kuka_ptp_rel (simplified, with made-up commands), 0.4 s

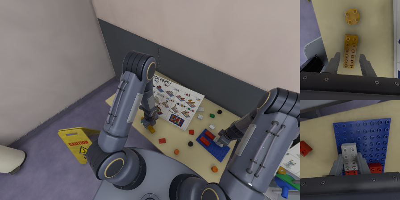R joints 0 56 -32 103 21 20 80, 428 -332 34, 0 0 -100, -89 46 0, 31. L joints -20 57 -20 120 -18 8 84, 365 149 48, -1 0 -100, 85 -53 0, 46. Torso joints 583. Base. Camera 43 25 828, 55 21 -81, 35 -94 0

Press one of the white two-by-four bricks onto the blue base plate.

R: PTP_REL {A1 0.71, A2 0.35, A3 0.68, A4 -0.32, A5 0.20, A6 -0.48, A7 -0.32}
R: GRIP(20.6)
